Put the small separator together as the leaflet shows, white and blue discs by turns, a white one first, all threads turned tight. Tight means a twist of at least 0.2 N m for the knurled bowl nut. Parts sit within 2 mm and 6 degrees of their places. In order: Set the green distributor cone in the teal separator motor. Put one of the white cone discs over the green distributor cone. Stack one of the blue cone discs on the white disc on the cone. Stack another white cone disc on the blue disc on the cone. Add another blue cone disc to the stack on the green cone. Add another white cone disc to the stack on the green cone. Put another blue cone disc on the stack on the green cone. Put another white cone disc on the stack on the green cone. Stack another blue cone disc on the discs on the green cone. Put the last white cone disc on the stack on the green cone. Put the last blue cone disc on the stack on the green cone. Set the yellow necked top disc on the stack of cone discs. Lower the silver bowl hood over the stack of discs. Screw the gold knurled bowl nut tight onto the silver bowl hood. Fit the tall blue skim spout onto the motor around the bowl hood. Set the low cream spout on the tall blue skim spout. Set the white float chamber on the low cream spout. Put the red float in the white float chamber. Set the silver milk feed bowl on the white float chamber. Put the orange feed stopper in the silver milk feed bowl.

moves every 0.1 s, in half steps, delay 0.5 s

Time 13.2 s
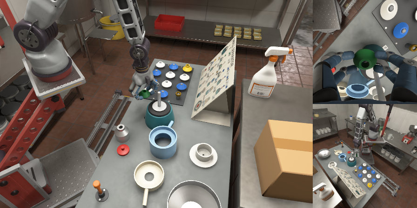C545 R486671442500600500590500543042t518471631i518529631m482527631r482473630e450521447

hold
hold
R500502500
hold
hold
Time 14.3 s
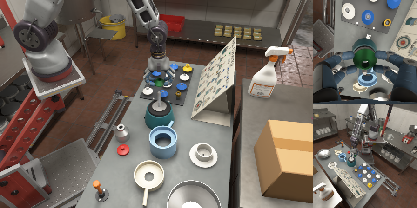C545 R500660444500600500600500500042t518471631i518529631m482527631r482473630e448519448

R501504491
R501508497
R501514502
R500522500
R500536500
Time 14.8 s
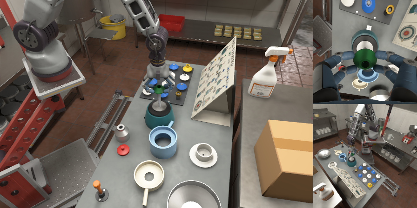C545 R499660432500600500600500500042t519471631i518529631m482527631r482473630e448519441

R500550500
R498558501
R500560500
R500560500
R498556501
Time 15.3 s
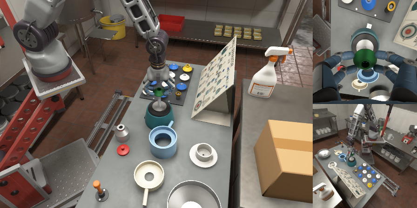C545 R500664431500600500600500500042t519471631i518529631m482527631r482474630e451522440

R498540501
R501522502
R501508502
hold
hold
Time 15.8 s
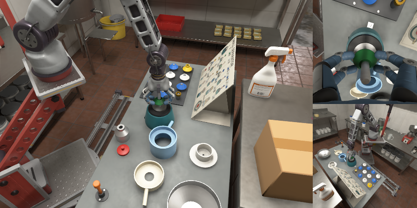C545 R500679431500600500600500500042t519471631i518529631m482527631r482474630e460533439

hold
Rt500503499i500497499m500497499r500501500
R500498500t500500501i500499500m500499500r500501500
R500496500t500499500i500501500m500501500r500499500
R500494500
R500490500t500498500i500502500m500502500r500498500
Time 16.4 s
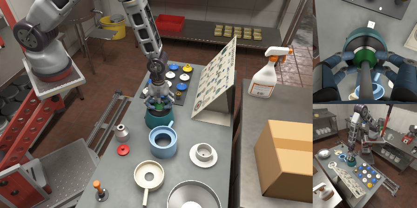C545 R500684431500600500600500500042t519471631i518529631m482527631r482474630e462535438

R500486500t500498500i500502500m500502500
R500480500t500495503i500505504m500506503r500494502
R501472502t500494506i500508508m500508507r500491507
R498448505i500506507
R495424510500498500500i500503503m500504504
R493410520500492500500
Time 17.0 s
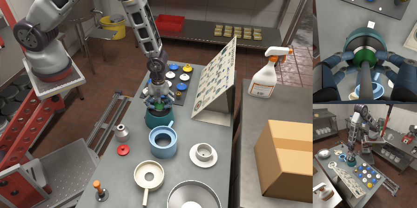C545 R500682431500600500600500500044t519470631i518530631m482529631r482472631e461534438

R492416533500488500500t500500501
R484452552501482502500
R479494566501478502500
R476536576500474500500t500499500
R472560582500472500500
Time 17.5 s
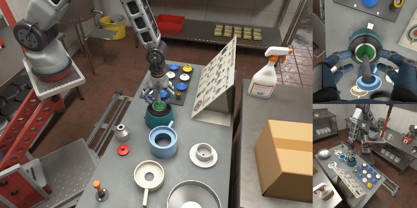C545 R499669433500600500600500501058t519463637i518538638m482537638r482463638e452523442

R471574584501470502500
R471572584500470500500
R473572584500470500500
R473572584502472499500
R475568579502474499500
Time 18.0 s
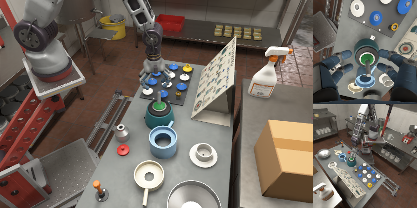C545 R494665448500600500598500520059t519463638i518538638m482538638r482463638e450520452

R476558570500476500500
R483542550500482500500
R490526530502490499500
R496510512502496499500
R500504504500498500500
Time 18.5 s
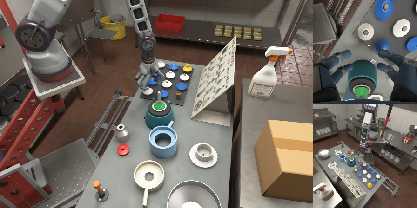C545 R487684470500600500589500545059t519463638i518538638m482538638r482463638e461532468

R500500500
hold
R500504500
R500526500
R500548500
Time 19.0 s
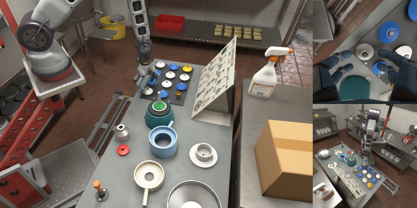C545 R483692480500600500583500555059t519463638i518538638m482538638r482463638e463538475

R500552500
R500542500
R500530500
R500520500
hold
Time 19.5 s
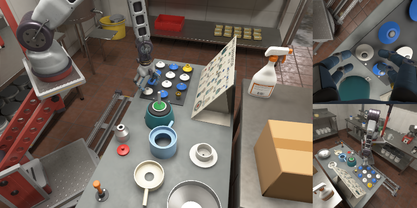C545 R483696480500600500583500555059t519463638i518538638m482538638r482463638e466542476

R500502500
hold
hold
Rt500504495i500496495m500496495r500504495
Rt500505493i500495493m500495493r500505493
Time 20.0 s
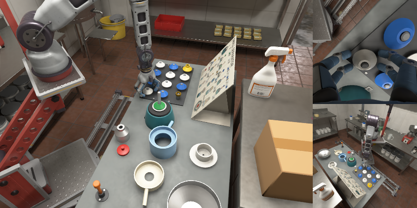C545 R483704480500600500583500555059t519463638i518538638m482538638r482463638e470549477

Ri500495494m500495494r500505494
Ri500495497m500496497r500504497
Rt500501499i500495499m500495499r500504499
Rt500501500r500504500
Rt500503500i500495500m500495500r500505500
Rt500503500i500498500m500499500r500501500
Rt500504500i500500499
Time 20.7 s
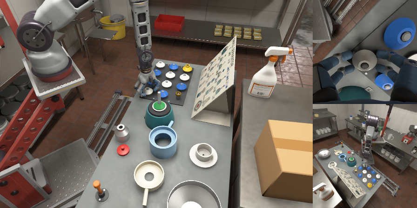C545 R484704480500600500583500555049t519467631i518532631m482532631r482468631e470549477

R500502500t500502500i500498499m500498499r500502499
Rt500504499i500494498m500494498r500506498
Ri500493498m500492497r500507497
R500498500t500504498r500506498
R500494500t500504499m500495499
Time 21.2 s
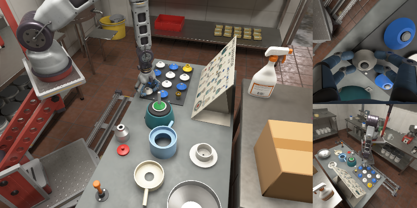C545 R484704480500600500583500555042t519470631i518528631m482528631r482471631e470549477

R500478500
R500458500
R503436492500502500500
R506420483500506500500
R513412463500512500500
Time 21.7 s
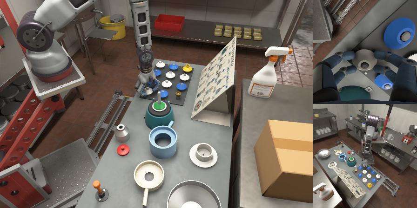C545 R483704480500600500583500555039t519472630i518527630m482527630r482472630e470548477

R519414445500520500500
R524420430500526500500
R528422423500528500500
R529422420500528500500
R527422421498528501500
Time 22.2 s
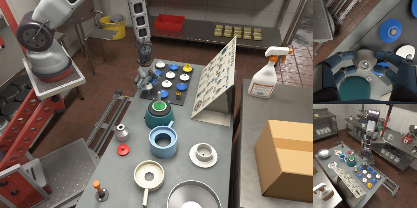C545 R484689477500600500585500553039t519472631i518527630m482527630r482472630e461533471

R527424421498526501500
R529424420500526500500
R527436421500528500500
R527456421498528501500
R522492431499524503500
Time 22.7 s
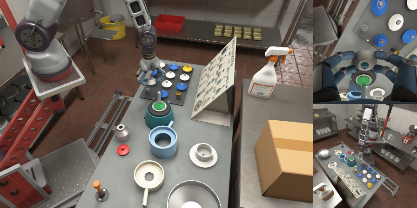C545 R491668458501600500595499531039t519472631i518527630m482527630r482472630e449519456

R518528448500518500500
R513544467500512500500
R506536483
R502520493
R499508498
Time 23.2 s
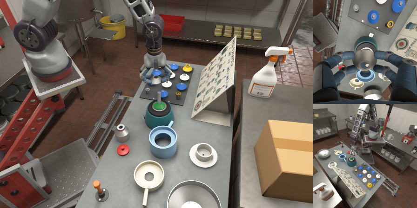C545 R498652438500600500600500507039t519472631i518527630m482527630r482472630e443514445

R500502500
R500502500500502500500
hold
hold
R500522500
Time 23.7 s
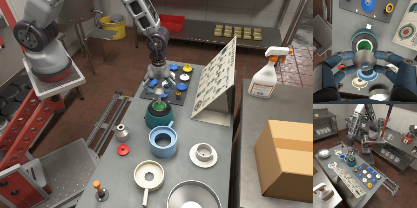C545 R500660431500600500600500500039t519472631i518527630m482527630r482472630e448519441

R498542501
R498542501
R500530500
R500540500
R500556500
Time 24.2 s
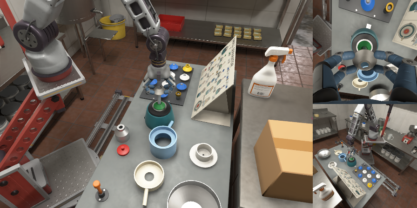C545 R500660431500600500600500499039t519472631i518527630m482527630r482472630e449520441

R500564500
R500560500
R500542500
R500522500
hold
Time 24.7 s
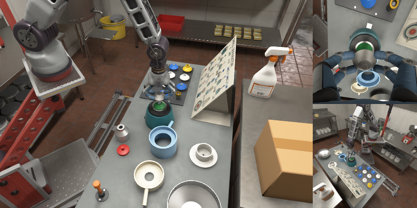C545 R500672431500600500600500499039t519472631i518527630m482527630r482472630e456528440

hold
hold
Rt500502499i500497499m500497499r500502500
R500498500t500500499i500499500m500499500r500501500
R500496500t500499500i500501500m500501500r500499500
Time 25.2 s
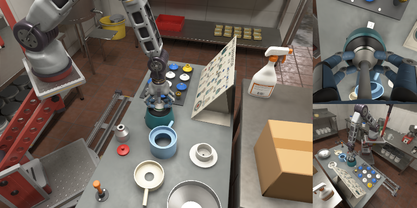C545 R500683431500600500600500499039t519472631i518527630m482527630r482472630e462535438

R500494500t500499500
R500492500t500499500i500502500m500502500r500498500
R500488500t500498500i500502500m500502500r500498500
R500482500t500495503i500506502m500506502r500495502
R501474502t500492508i500509507m500509507r500492507
R500456504500498500500r500493507
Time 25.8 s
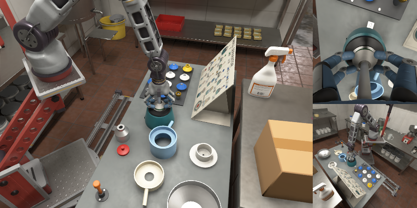C545 R500682431500600500600500499040t519471630i518527630m482527631r482472631e461534439

R501440513500496500500
R504440533500492500500t500498502i500501502
R507456555500486500500t499500500
R509488578500478500500
R510516593500474500500t500501499
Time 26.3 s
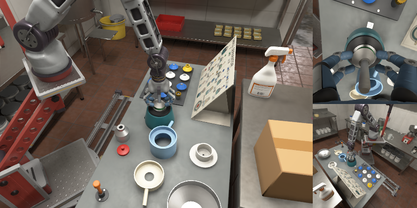C545 R500677431500600500600500499055t519464636i518535635m482535635r482465635e458529440

R512542596500474500500
R510554591500476500500
R509564584500478500500
R508568581500480500500
R507570568502482499500
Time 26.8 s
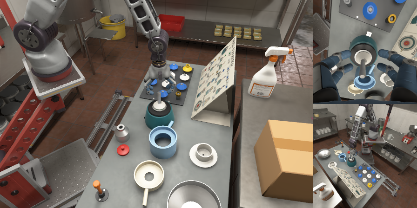C545 R501667445500600500599500512059t518462638i518538638m482538638r482462638e454524450

R503564552502486499500
R503546531502490499500
R502530516
R502514506
hold
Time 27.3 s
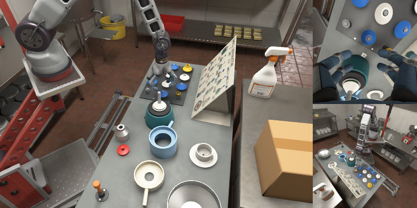C545 R504683468500600499595500532059t519463638i518538638m482538638r482462638e465537465

hold
hold
R500526500
R500550500
R498556501
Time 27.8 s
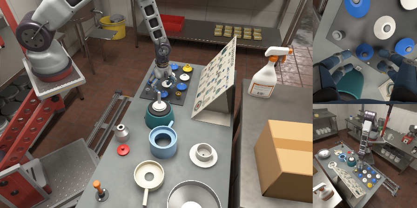C545 R505692474500600500593500538059t519463638i518538638m482538638r482462638e468543468

R497542499
R500530500
R502520499
R500510500
hold
hold
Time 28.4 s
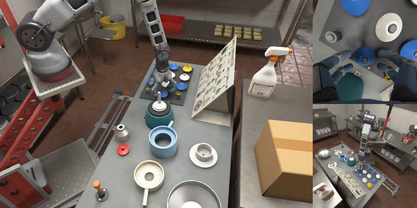C545 R505701474500600500593500538059t519463638i518538638m482538638r482462638e473551469

Rt500501498i500498498m500498498r500502498
R500500500t500505493i500495493m500494493r500505493
Rt500504494
Rt500503496i500496495m500495495r500504495
Rt500501498i500496498m500496498r500505498
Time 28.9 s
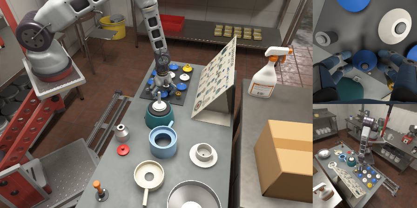C545 R505705474500600500593500538058t519463638i518537638m482537637r482463638e474553469

Rt500501499i500495499m500496500
Rt500502499i500495500m500495500r500505500
Rt500503500i500495500m500495500r500501500
Rt500504500i500501500m500501500r500499500
Rt500504500m500501500
Ri500496499m500497499r500504499
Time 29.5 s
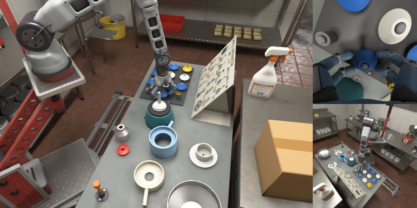C545 R505705474500600500593500538046t519468631i518530631m482529630r482470631e474553469

Rt500504499i500491498m500492498r500507498
R500500500i500491497
R500496500
R500490500i500495499
R500468500
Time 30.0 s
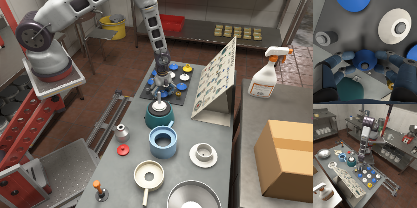C545 R505704474500600500593500538042t519472631i518529631m482528631r482470631e474553469

R499446496
R498426484500504500500
R498414468500508500500
R496408450500514500500
R494410436498518501500
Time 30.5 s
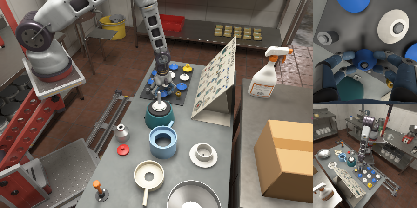C545 R505701474500600500593500538038t519472631i518526631m482526630r482472630e472550469

R493412428499520503500
R492412426501520502500
R492412426500520500500
R492416426500520500500
R494430423498520501500
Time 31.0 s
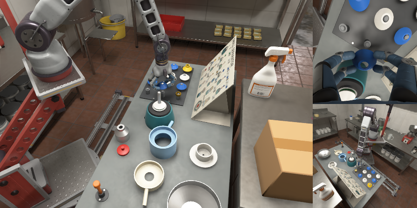C545 R504679464501600500596499529038t519472631i518526631m482526630r482472630e462532461

R493448421498520501500
R492486430500518500500
R493518443500516500500
R497532465
R500524483498504501500
